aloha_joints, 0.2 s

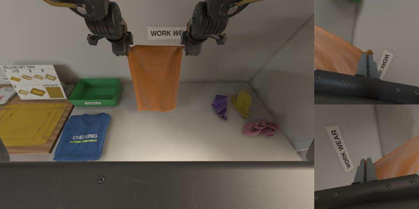R joints 131 18 -114 114 -68 -13 94, 603 -135 539, 71 0 -71, -71 0 -71, 3. L joints 131 18 -113 114 -69 -13 95, 603 135 538, 70 0 -71, 71 0 70, 4. Torso joints 884. Base. Head 0 56. Camera 121 0 788, 56 0 -83, 0 -100 0
[2.279, 0.314, -1.975, 1.993, -1.208, -0.235, 1.655, 0.04, 2.291, 0.311, -1.995, 1.994, -1.185, -0.232, 1.647, 0.03, 0.884, 0.000, 0.000, 0.000, -0.001, 0.977]

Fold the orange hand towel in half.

[2.249, 0.315, -1.983, 1.939, -1.190, -0.254, 1.602, 0.05, 2.262, 0.313, -2.002, 1.941, -1.166, -0.248, 1.593, 0.04, 0.884, 0.000, 0.000, 0.000, 0.000, 0.976]
